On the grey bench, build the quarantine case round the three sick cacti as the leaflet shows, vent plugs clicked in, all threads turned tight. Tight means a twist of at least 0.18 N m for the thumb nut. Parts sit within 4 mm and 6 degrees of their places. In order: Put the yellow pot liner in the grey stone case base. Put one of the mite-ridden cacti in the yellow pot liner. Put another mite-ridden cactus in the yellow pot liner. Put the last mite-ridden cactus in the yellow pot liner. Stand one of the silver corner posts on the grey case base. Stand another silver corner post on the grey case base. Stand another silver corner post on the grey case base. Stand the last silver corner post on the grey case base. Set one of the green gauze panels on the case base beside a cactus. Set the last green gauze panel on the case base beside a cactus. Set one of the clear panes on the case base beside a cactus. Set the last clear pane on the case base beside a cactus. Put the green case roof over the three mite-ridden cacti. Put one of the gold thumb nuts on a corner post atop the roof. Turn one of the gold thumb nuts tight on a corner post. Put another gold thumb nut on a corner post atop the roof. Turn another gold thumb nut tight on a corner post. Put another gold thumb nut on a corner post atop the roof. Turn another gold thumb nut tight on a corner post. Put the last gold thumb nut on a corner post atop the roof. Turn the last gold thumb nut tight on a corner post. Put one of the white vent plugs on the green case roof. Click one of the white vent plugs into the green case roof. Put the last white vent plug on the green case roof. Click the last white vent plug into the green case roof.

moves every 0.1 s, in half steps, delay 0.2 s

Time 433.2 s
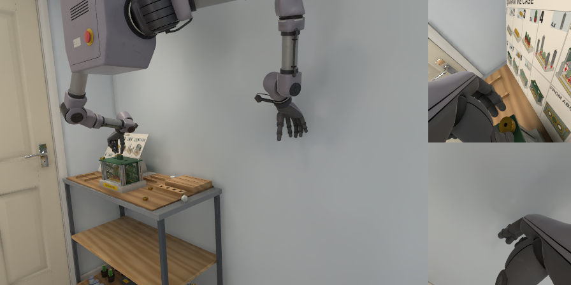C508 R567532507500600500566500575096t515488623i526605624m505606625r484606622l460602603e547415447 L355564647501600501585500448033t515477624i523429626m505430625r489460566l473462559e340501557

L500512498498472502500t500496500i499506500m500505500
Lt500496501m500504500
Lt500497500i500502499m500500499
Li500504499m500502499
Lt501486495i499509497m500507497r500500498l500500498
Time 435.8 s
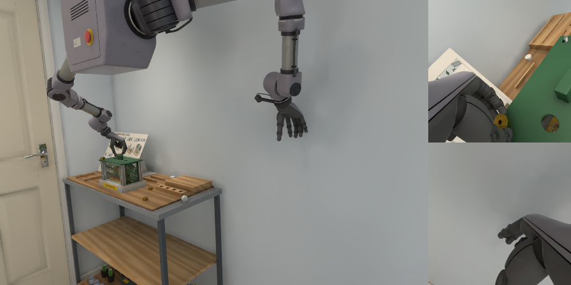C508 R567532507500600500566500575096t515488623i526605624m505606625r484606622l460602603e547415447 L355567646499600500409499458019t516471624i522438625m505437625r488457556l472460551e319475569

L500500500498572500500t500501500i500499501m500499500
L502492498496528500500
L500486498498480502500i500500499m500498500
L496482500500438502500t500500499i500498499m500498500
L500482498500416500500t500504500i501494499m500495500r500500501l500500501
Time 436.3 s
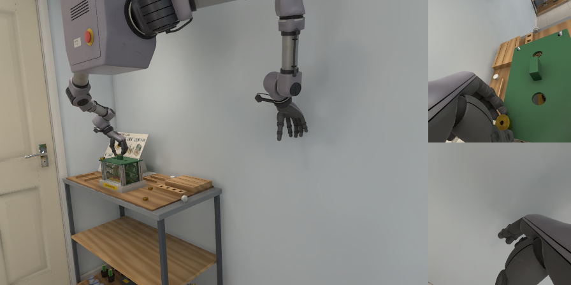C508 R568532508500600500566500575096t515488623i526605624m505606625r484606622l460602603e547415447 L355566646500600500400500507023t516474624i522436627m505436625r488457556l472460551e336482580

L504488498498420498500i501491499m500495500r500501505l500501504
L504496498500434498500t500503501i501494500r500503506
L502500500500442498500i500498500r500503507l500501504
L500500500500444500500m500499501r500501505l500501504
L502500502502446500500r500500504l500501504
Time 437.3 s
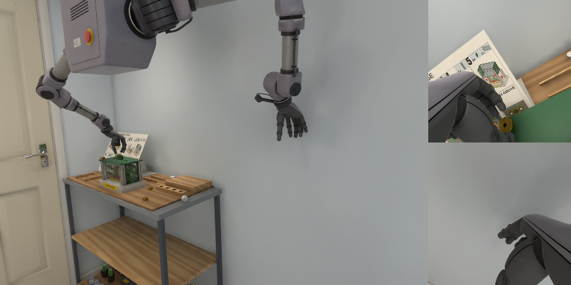C508 R567532507500600500566500575096t515488623i526605624m505606625r484606622l460602603e547415447 L355563646500600499452499412033t516477625i523429625m505429626r489460565l473462559e313473562

L500500504502410500500
L500500504502400500500
L500500504500392502500t499500500
L500500502500388502500
L500504502500390502500
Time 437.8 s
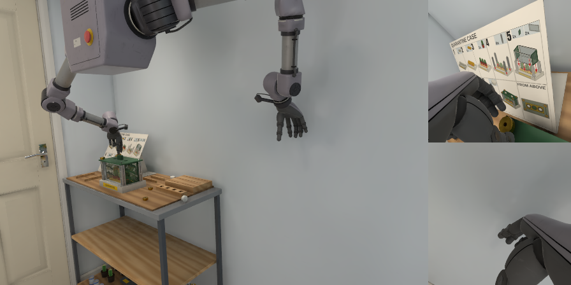C508 R567532507500600500566500575096t515488623i526605624m505606625r484606622l460602603e547415447 L355563646501600500529500404033t516477625i523429625m505429626r489460566l473463559e321488554

L500512500500386502500
L502518498498398502500t500496500i500503500m500503500
L504518498498426502500t500493500i500505500m500506500
L500516498498458502500
L500510498498482500500t500494500i500505500m500503500
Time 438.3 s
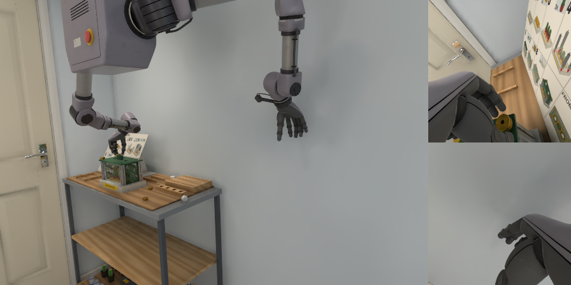C508 R568532508500600500566500575096t515488623i526605624m505606625r484606622l460602603e547415447 L355565647501600501595500468030t515476625i523430625m505431626r489460566l473463559e348504561

Lt500498499i500501500m500502499
Lt501491497i500504499m500505498r500500499l500500499
L500502500500500500500t502484494i499508497m500509496r500500497l500500497
Lt502484495
L500500500500516500500t502484495i499508498m500509497r500500497
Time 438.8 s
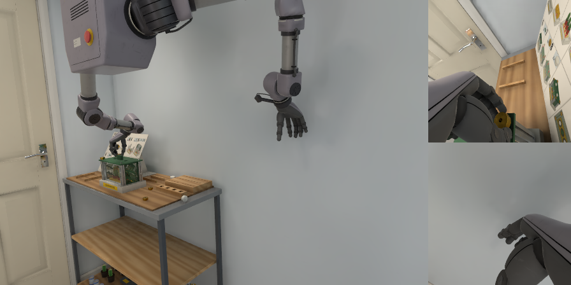C508 R567532507500600500566500575096t515488623i526605624m505606625r484606622l460602603e547415447 L355567646500600500598500481021t515470624i522434625m505434625r489460566l473463559e355504564

L500498502500556500500t502483495i499509498m500509497r500500497l500500498
L498498500500590500500t502482494l500500498
L500498500500604500500t502481494i499509497m500510496r500500497l500500498
L500498500500606498500t502479493i499510497r500500497l500499498
L500498500500606498500m500511496l500499498
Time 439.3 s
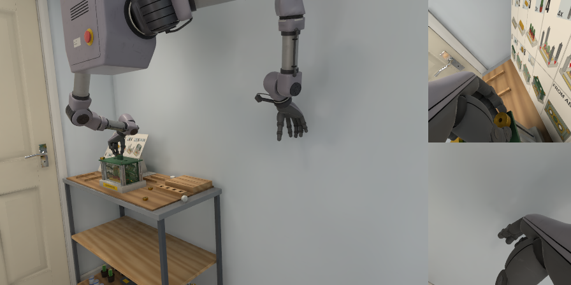C508 R567532507500600500566500575096t515488623i526605624m505606625r484606622l460602603e547415447 L355567646500600500580500440019t515469624i522435625m505435625r489460561l473463555e345504558

L500498500500606498500t502478492i499510497r500499497l500499498
L502498500500608498500l500499498
L500498500500600498500
L500498502502584498500t502480493i499509497m500510496r500499499l500499499
L500498502500570498500
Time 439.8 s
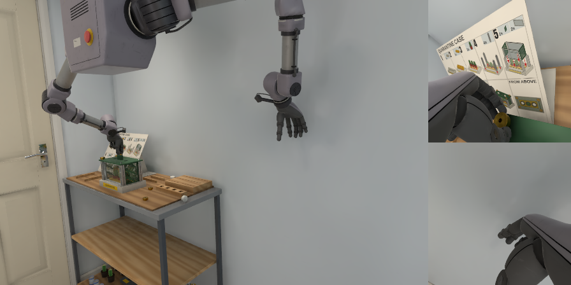C508 R567532507500600500566500575096t515488623i526605624m505606625r484606622l460602603e547415447 L355567646499600499495499400019t514469624i522435625m505435625r488459557l473461552e322489553

L500498500500566498500
L500498502500562500500t502481494i499508498m500509497r500499499l500499499
L500500502500558500500
L500500500498556500500
L500498500498558500500t502482494
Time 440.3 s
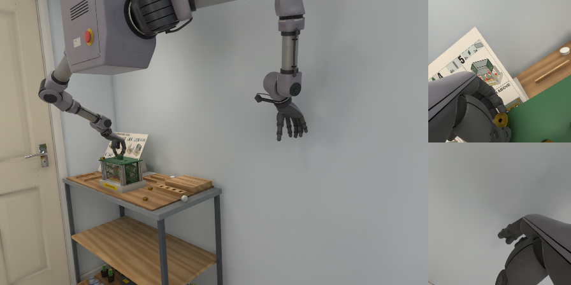C508 R567532507500600500566500575096t515488623i526605624m505606625r484606622l460602603e547415447 L355567646500600500438500422019t514469624i522435625m505436625r488458556l472460551e316477561

L500500500498568500500m500508496
L502498500498576500500t502483495i499507498m500508497
L502500500498582500500t501491498i500504499m500504499
L500500500498588500500t499500500i500501500m500500501
L500498498498578500500t499500500i500499500m500499500
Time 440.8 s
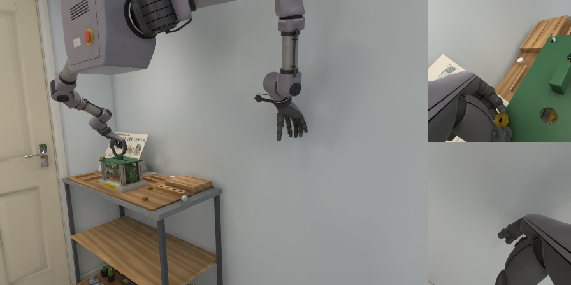C508 R567532507500600500566500575096t515488623i526605624m505606625r484606622l460602603e547415447 L355567646499600500405499470019t515470624i522435625m505436625r488457555l472460550e322476571

L502494496498534500500t499500500
L500488498496486500500t499500500i500499500m500499500
L498484498498442502500t500500499i500499500m500498500
L500482498498418502500t500504499i500495500m500494500r500500501
L502488494498422498500t500505500i501495500m500495500r500502505l500501504
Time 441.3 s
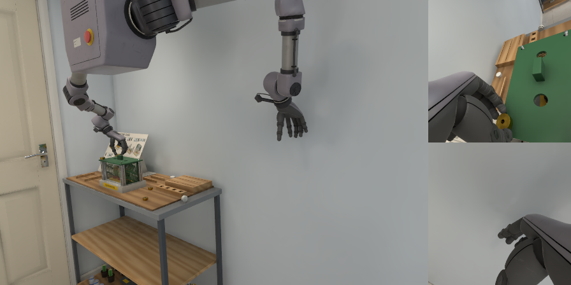C508 R567532507500600500566500575096t515488623i526605624m505606625r484606622l460602603e547415447 L355565647500600500400500498023t515472625i522433625m505434626r488457555l472460550e333481579

L504496498500432498500i500496500r500503506
L502502498502440500500i500499500r500503507l500501504
L502502498502442500500r500501506l500501505
L502500500500444498500
L502500500500446498500r500499503l500501504
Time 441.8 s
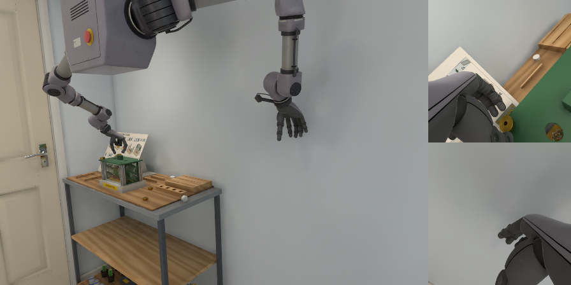C508 R567532507500600500566500575096t515488623i526605624m505606625r484606622l460602603e547415447 L355563646499600499421499439033t515477624i523429625m505429626r489461562l473461555e316469569

L502500500502448500500l500501502
L502500500502446500500
L500502502502438500500
L500500504502424500500
L500500502502412500500
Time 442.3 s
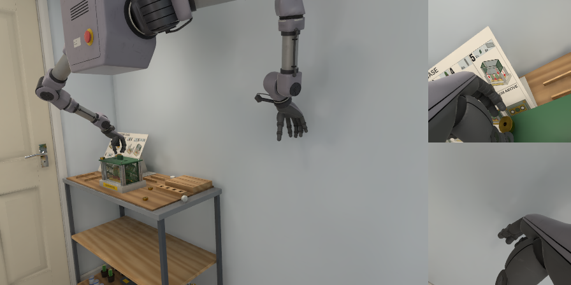C508 R567532507500600500566500575096t515488623i526605624m505606625r484606622l460602603e547415447 L355563646500600499460499409033t515477624i523429625m505429626r489460566l473462559e313475560

L500500502502400500500
L500500504500394502500
L502500504500390502500
L500502502500388502500
L500510498500386502500
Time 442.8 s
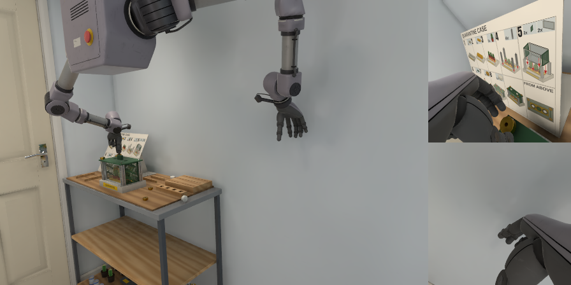C508 R567532507500600500566500575096t515488623i526605624m505606625r484606622l460602603e547415447 L355563647501600500543500410033t515477624i523429625m505429626r489460566l473462559e324491554

L502516498498394502500t500498500i500502500m500503500
L502520498498422500500t500495500i500505500m500506500
L500518500498450500500i499508500
L498512498498476502500t500495500i500505500m500506500
Lt500495500i500505500m500505500
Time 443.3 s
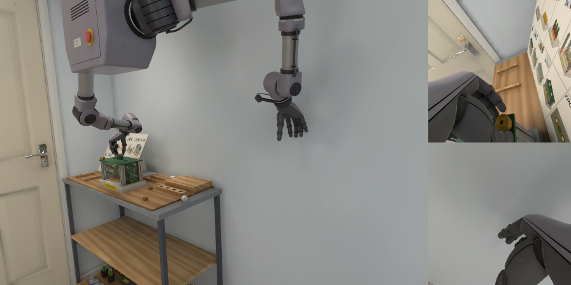C508 R567532508500600500566500575096t515488623i526605624m505606625r484606622l460602603e547415447 L355566647501600501597499475027t515474624i522432625m505433626r489460566l473462559e351504562

Lt501494498i500503499m500504498
Lt502481494i499509497m500509496r500500497l500500498
Lt504470488i499514495m500514493
Lt504469487i499516494m500515493r500500497l500500497
L500500500500506500500t504468487i499517494m500516493r500500497
